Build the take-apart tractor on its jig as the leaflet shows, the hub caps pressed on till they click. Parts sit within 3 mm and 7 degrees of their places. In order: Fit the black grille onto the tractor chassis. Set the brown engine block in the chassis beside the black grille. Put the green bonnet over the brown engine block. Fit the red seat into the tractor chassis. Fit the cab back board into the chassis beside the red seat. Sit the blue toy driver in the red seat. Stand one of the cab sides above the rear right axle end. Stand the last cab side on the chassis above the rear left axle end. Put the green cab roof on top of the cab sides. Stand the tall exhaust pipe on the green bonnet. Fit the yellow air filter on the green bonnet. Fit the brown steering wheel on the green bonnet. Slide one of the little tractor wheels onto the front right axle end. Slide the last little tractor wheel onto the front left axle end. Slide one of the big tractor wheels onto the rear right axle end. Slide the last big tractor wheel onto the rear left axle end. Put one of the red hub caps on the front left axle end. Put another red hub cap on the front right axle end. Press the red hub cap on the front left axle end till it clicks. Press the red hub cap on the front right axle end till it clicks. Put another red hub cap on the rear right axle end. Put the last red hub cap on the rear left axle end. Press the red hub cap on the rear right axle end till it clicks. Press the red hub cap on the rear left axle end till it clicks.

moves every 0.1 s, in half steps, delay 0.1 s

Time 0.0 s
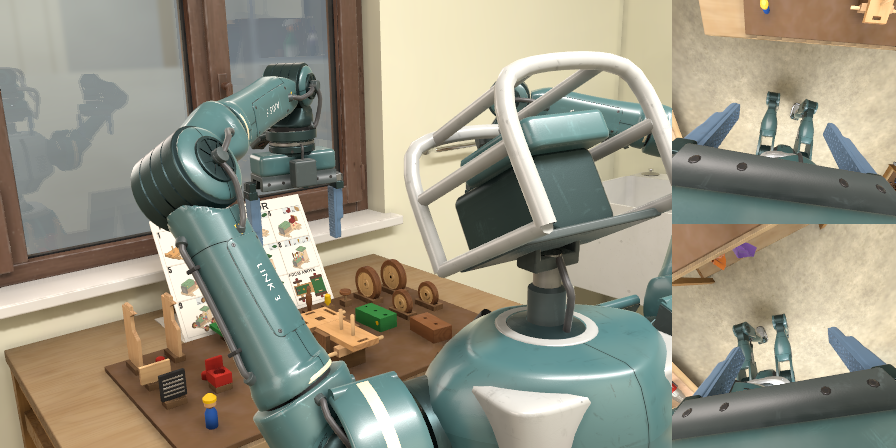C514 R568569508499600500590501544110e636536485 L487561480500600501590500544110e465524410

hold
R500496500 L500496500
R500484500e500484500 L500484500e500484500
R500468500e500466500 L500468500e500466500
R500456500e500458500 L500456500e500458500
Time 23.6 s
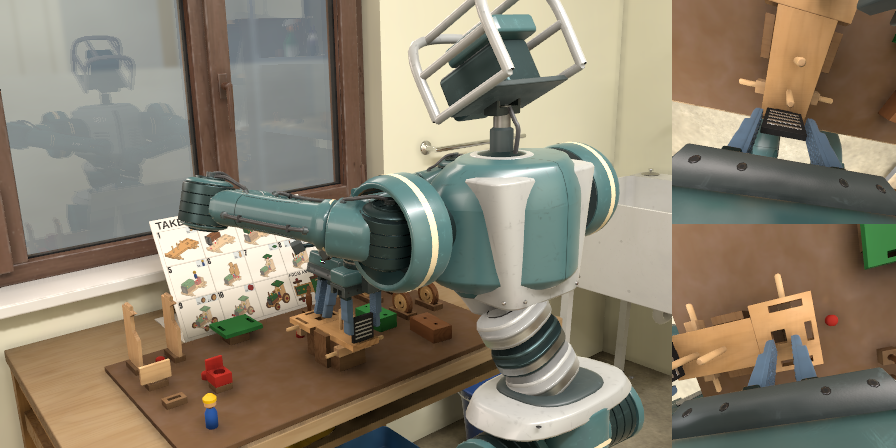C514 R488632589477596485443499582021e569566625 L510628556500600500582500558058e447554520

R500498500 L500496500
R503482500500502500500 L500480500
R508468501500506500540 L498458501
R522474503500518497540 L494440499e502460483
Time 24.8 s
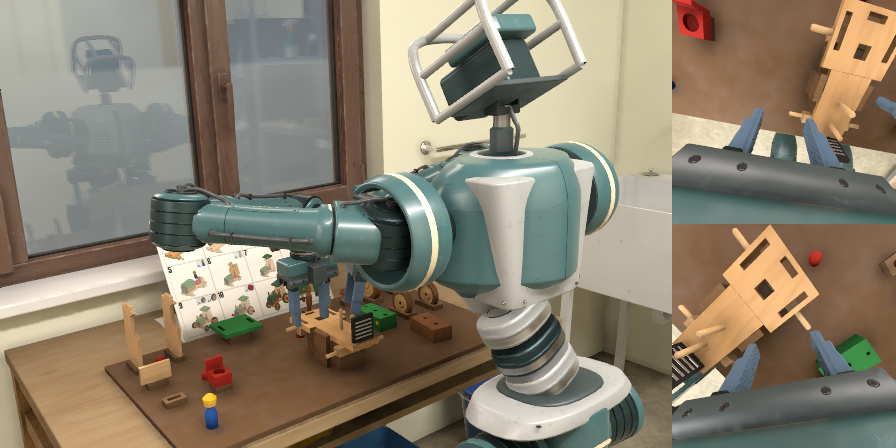C514 R505630593480598493487505599067e581561631 L482622552500600500582500558053e442554490

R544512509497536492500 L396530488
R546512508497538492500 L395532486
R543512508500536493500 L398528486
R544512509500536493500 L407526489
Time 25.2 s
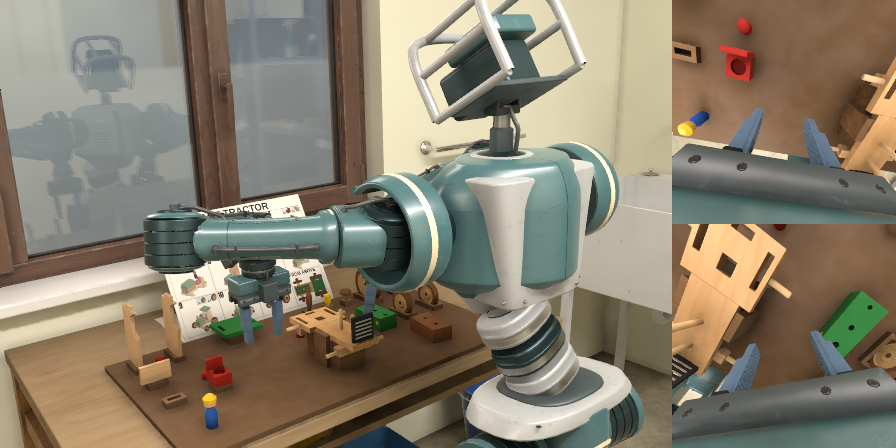C514 R514633595483598496516507599067e587560633 L459629549501600500582500558053e443558477

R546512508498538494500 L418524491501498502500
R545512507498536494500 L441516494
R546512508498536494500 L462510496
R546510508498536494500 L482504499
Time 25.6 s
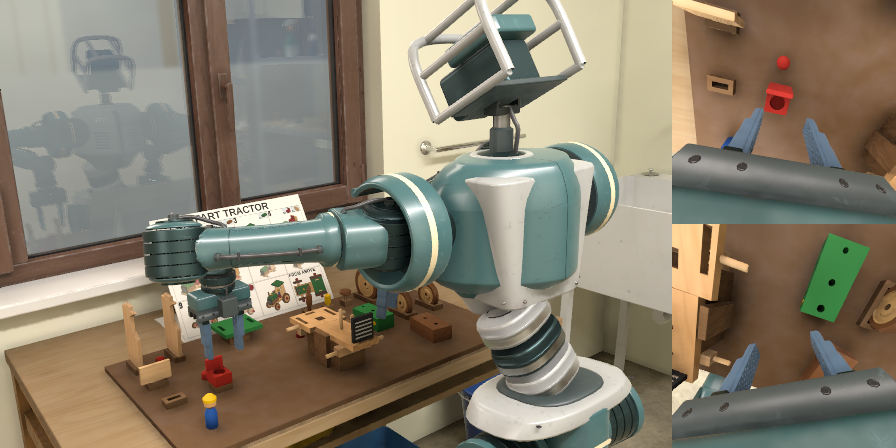C514 R524635597487599499542507590067e593561635 L442633547501600500581499558053e444560474

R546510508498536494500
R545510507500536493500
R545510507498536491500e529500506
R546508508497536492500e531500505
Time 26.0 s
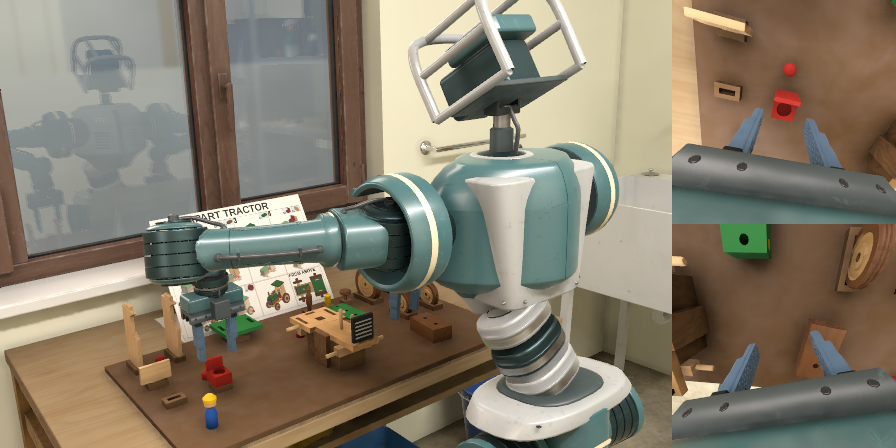C514 R534638598491600500566506575067e600562637 L440634547500600500581500558053e444561473

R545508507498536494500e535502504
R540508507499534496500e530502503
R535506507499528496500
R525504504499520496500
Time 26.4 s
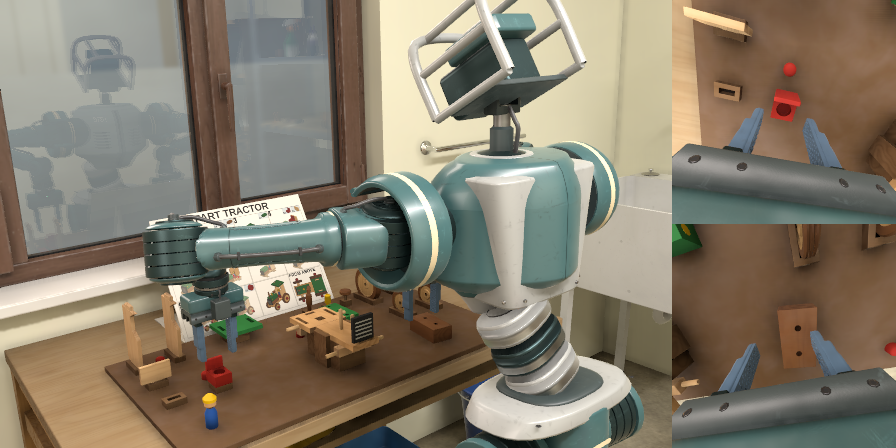C514 R544640600496600500583503555067e607563637 L440634547500600500581500558053e444560474

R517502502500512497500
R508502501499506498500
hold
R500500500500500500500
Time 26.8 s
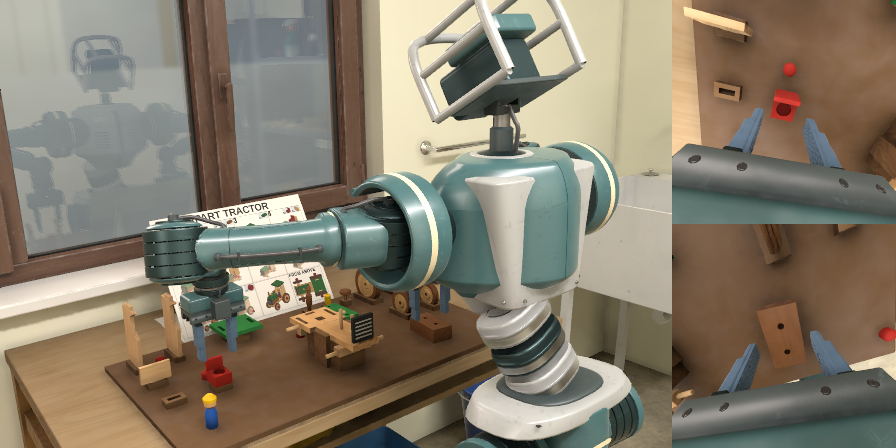C514 R548640601498600500589502546067e610563638 L440634547500600500581500558053e444560474

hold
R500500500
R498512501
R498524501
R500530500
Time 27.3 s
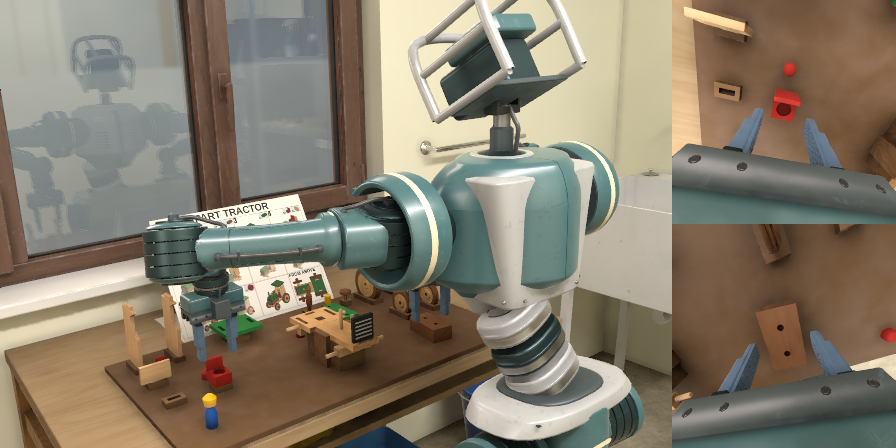C514 R548642601498600500589502546067e610564638 L440634547500600500581500558053e444560474

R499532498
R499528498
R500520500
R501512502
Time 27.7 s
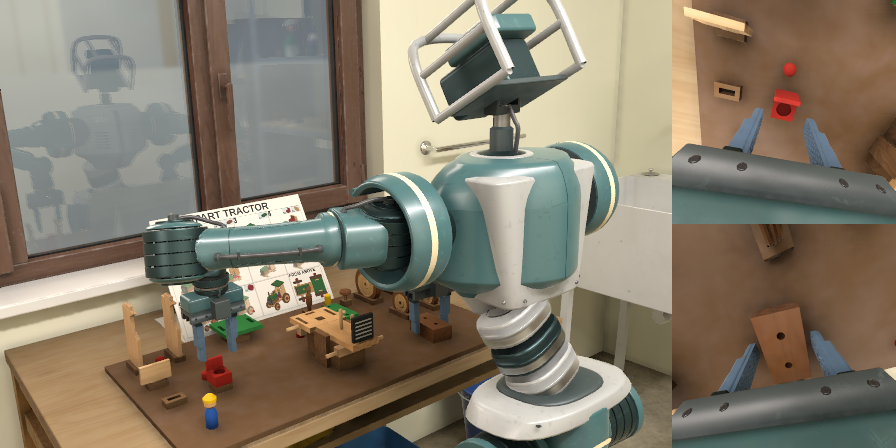C514 R547648601498600500589502546067e609568637 L440634547500600500581500558053e444560474

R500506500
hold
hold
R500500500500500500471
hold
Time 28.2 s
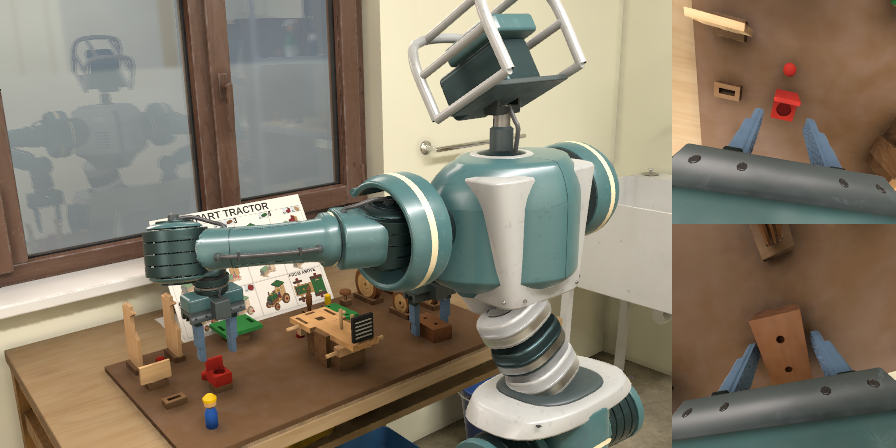C514 R547650601498600500589502545067e609569637 L440634547500600500581500558053e444560474

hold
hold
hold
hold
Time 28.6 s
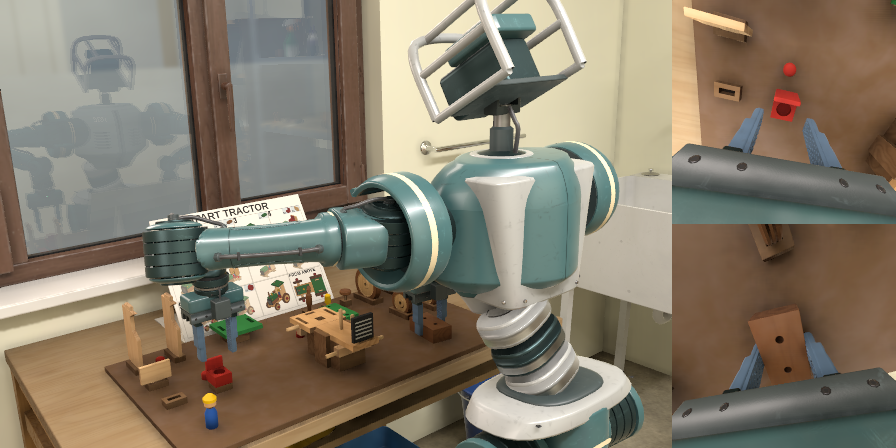C514 R547650601498600500589502545049e609569637 L440634547500600500581500558053e444560474

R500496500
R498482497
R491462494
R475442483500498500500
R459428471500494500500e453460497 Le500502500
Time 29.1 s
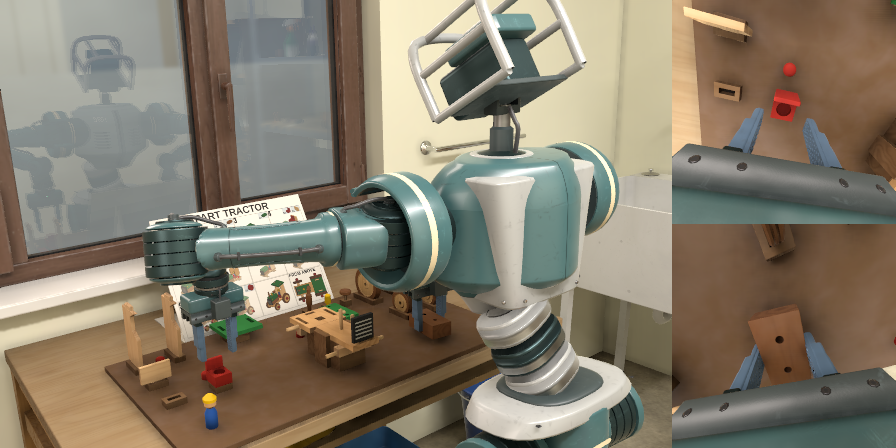C514 R547646600498600500589502545049e608567637 L440634547500600500581500558053e444560474

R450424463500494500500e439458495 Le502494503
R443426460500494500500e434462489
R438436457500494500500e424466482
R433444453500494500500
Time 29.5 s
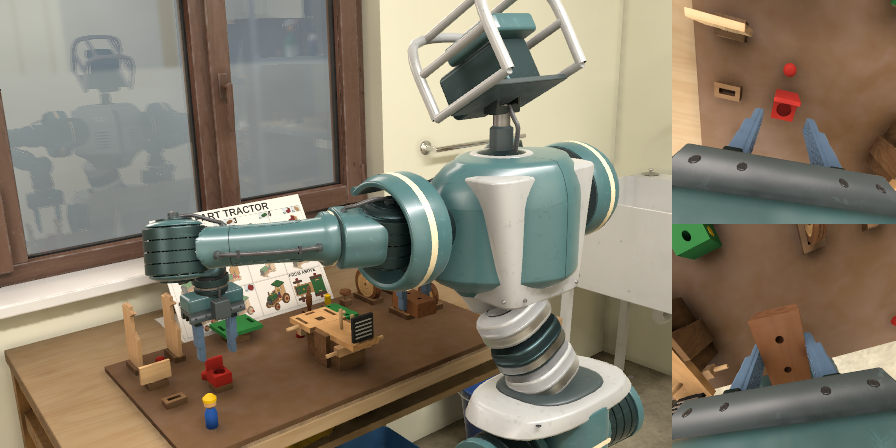C514 R536629593498600499587502549049e596558636 L440634547500600500581500558053e444560474

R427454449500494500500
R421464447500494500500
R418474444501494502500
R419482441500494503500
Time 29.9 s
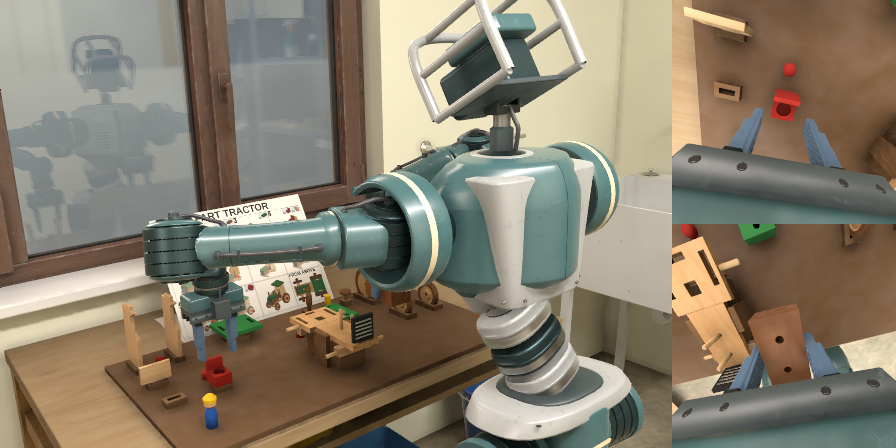C514 R520619581499600499585502553049e578553629 L440634547500600500581500558053e444560474

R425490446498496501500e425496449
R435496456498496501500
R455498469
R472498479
